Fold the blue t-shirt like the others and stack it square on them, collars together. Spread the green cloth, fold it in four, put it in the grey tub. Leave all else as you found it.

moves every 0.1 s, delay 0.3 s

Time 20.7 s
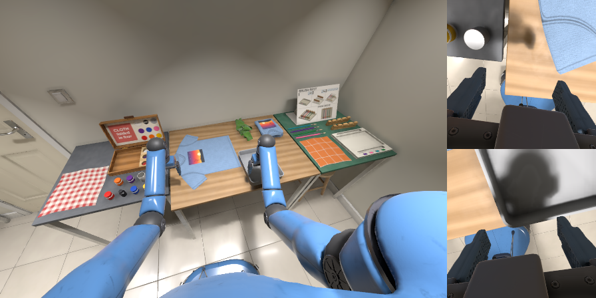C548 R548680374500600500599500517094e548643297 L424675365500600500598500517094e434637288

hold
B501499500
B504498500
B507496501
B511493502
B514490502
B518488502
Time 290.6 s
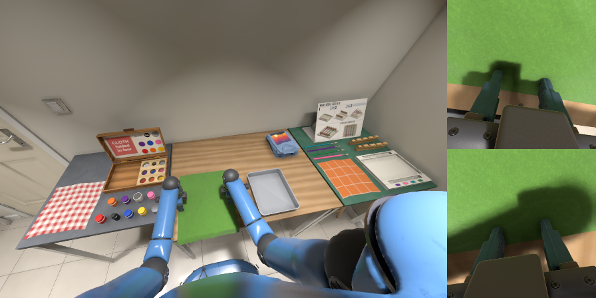C548 R506709346500600500483500599052e538652273 L438709336500600499517500402052e441652257

R500502500
R500503500
L500503500500500499504
hold
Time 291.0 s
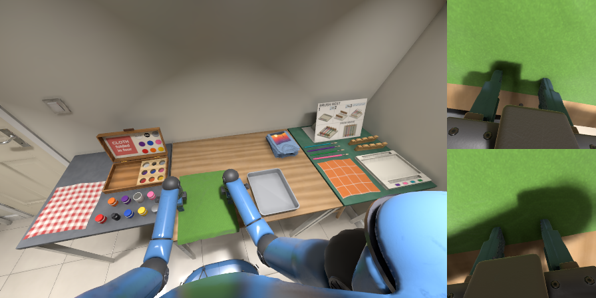C547 R506709347500600500483500599052e538652274 L438710337500600500517500402052e441652257

hold
R500502500500500500496 L500503500500500500496
hold
R500503500
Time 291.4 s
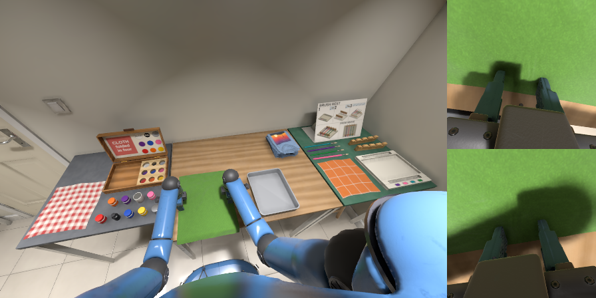C547 R506709347500600500483500599045e538652274 L438709337500600500517500402046e440652257

hold
hold
hold
R500502500500500500494 L500502500500500500495
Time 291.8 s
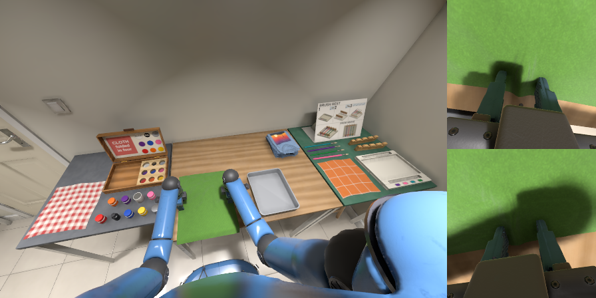C547 R506709347500600500483500599041e538652274 L438709337500600500517500402042e440652257

L500503500
R500503500
hold
hold
R500502501
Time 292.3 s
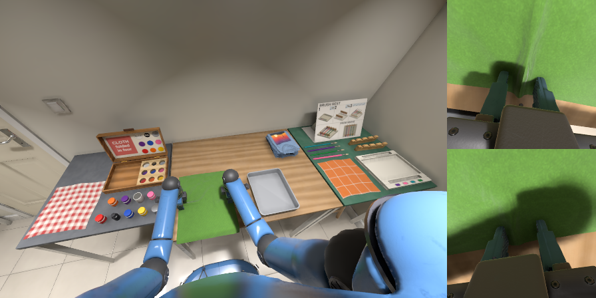C547 R506709346500600500483500599041e538652273 L438709337500600500517500402037e441652257

R500503501500500500496 L500503500499500500495
hold
hold
R500502500
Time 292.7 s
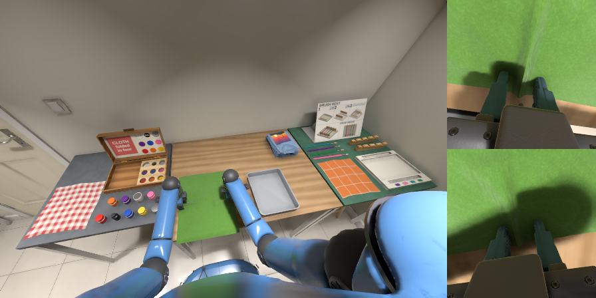C547 R506709347500600500483500599036e538652274 L438709337500600500517500402037e441652257

R500502500500500500494 L500502500500500499495
hold
R500503501500500500496 L500503500500500500495
hold
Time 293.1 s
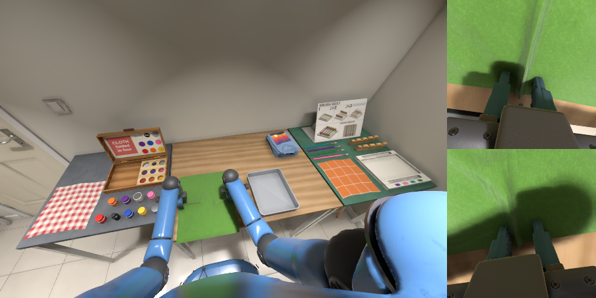C547 R506709347500600500483500599032e538652274 L438709337500600500517500402032e441652257

R500502500500500500495 L500503499500500500495
hold
R500503500500500501495 L500503500499500500495
L500502500
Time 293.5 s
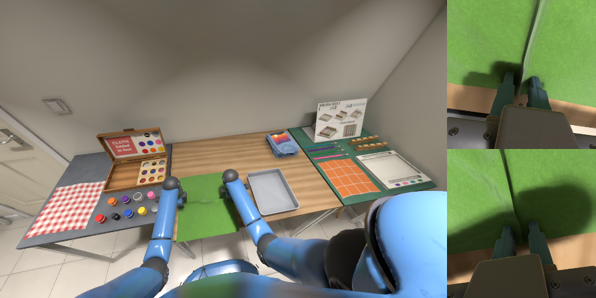C547 R506709347501600500483500599022e538652274 L438709337500600500517500402022e441652257

R500503501500500500496 L500502500500500500496
hold
R500503500500500500497 L500503500500500500497
hold
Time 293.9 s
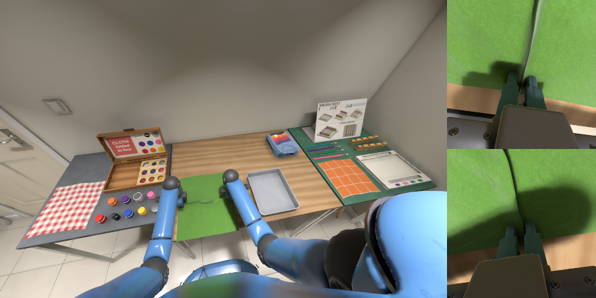C547 R506709347500600500483500599013e538652274 L438709337500600500517500402013e441652257

R500503500500499500495
L500503500499500499495
hold
L500502499500500500500
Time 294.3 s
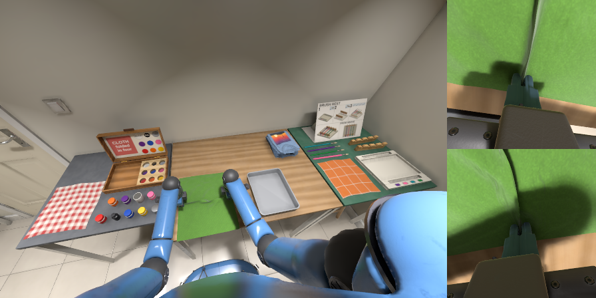C547 R506709347500600501484499599004e538652274 L438709337500600500517500402003e441652257

hold
L500503500
hold
R500502501
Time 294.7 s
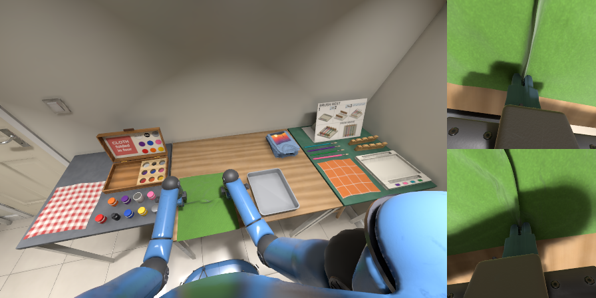C547 R506709347500600501483499598002e538652273 L438709337500600500517500402003e441652257

hold
R500503500
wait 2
R500502500 L500502500
R500500500 L500500500
R500496500 L500496500
R500492501 L500491500
R500487500 L500487499
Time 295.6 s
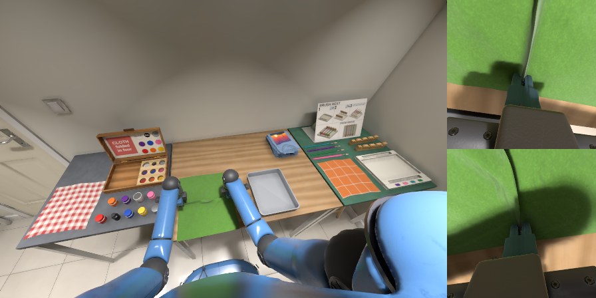C547 R506709347500600501483499598002e538652273 L438709337500600500517500402003e441652257

R500483500 L500483500
R500481500 L500481500501500500500
R500479501502500501500 L500479501503500500500
R500475501505500501500 L499475501506500501500
